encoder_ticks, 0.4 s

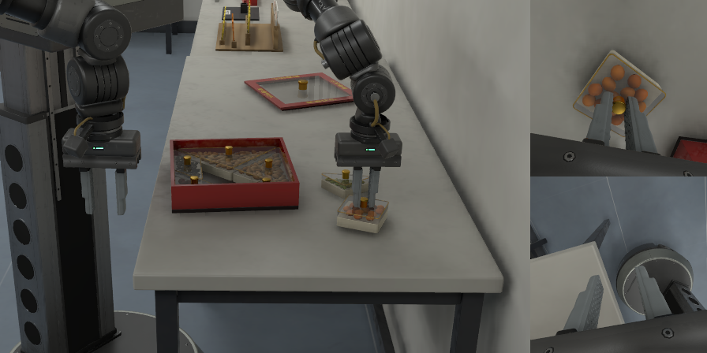R joints 103 47 -124 122 -65 -5 35, 426 -323 111, 0 0 -100, -81 -59 0, 38. L joints 86 -11 -133 32 -60 32 -86, 655 79 48, -1 0 -100, -76 -65 0, 15. Torso joints 789. Base. Camera 1353 -1123 691, -56 73 -40, 79 62 2
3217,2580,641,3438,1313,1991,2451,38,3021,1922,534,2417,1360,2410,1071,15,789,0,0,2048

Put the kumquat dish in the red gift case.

3217,2579,641,3439,1312,1990,2452,38,3115,1988,638,2592,1298,2336,1106,9,789,0,0,2048
